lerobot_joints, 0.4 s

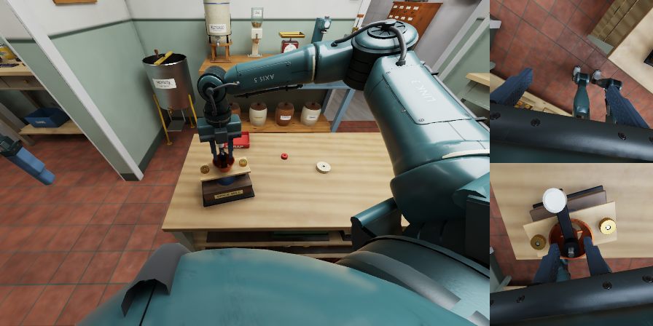R joints 108 29 -110 96 -76 77 73, 473 -113 188, 0 0 -100, -18 -98 -1, 36. L joints 121 60 -104 106 -72 98 -135, 421 292 300, 0 0 -100, 0 -100 0, 110. Torso joints 403. Base. Head -23 46. Camera 104 -31 532, 64 -27 -72, -39 -92 0
{"right_j1.pos": 107.7, "right_j2.pos": 29.3, "right_j3.pos": -110.4, "right_j4.pos": 95.9, "right_j5.pos": -75.6, "right_j6.pos": 77.1, "right_j7.pos": 72.7, "right_grip.pos": 33, "left_j1.pos": 120.6, "left_j2.pos": 60.4, "left_j3.pos": -104.3, "left_j4.pos": 106.3, "left_j5.pos": -72.2, "left_j6.pos": 97.9, "left_j7.pos": -134.7, "left_grip.pos": 100, "t1.pos": 403.0, "forward.pos": 0.0, "left.pos": 0.0, "turn_left.pos": 0.0, "pan.pos": -22.8, "tilt.pos": 45.8}

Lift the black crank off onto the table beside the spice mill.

{"right_j1.pos": 107.8, "right_j2.pos": 29.4, "right_j3.pos": -110.3, "right_j4.pos": 95.9, "right_j5.pos": -75.5, "right_j6.pos": 77.1, "right_j7.pos": 72.6, "right_grip.pos": 12, "left_j1.pos": 120.6, "left_j2.pos": 60.4, "left_j3.pos": -104.3, "left_j4.pos": 106.3, "left_j5.pos": -72.2, "left_j6.pos": 97.9, "left_j7.pos": -134.7, "left_grip.pos": 100, "t1.pos": 403.0, "forward.pos": 0.0, "left.pos": 0.0, "turn_left.pos": 0.0, "pan.pos": -22.7, "tilt.pos": 45.7}
